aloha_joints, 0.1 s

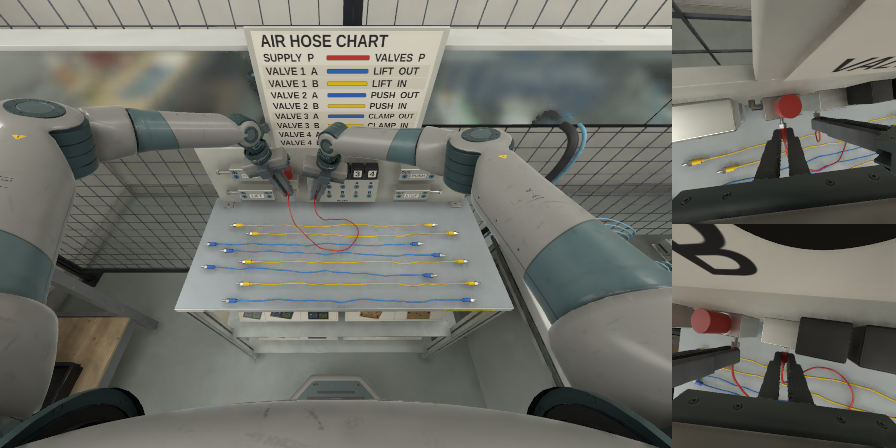R joints 79 6 -101 62 88 -57 56, 728 72 102, 12 27 -96, 1 -96 -27, 11. L joints 89 31 -113 78 102 -50 43, 724 163 130, 12 -27 -95, 0 -96 28, 11. Torso joints 869. Base. Head 0 53. Camera 129 1 736, 60 0 -80, 0 -100 0
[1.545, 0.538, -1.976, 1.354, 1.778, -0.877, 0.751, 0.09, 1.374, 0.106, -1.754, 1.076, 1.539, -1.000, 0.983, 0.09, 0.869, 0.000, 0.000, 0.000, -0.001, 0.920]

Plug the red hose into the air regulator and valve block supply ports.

[1.525, 0.510, -1.955, 1.269, 1.791, -0.878, 0.701, 0.00, 1.360, 0.072, -1.733, 0.971, 1.563, -1.008, 0.903, 0.00, 0.869, -0.001, 0.000, 0.000, -0.001, 0.919]
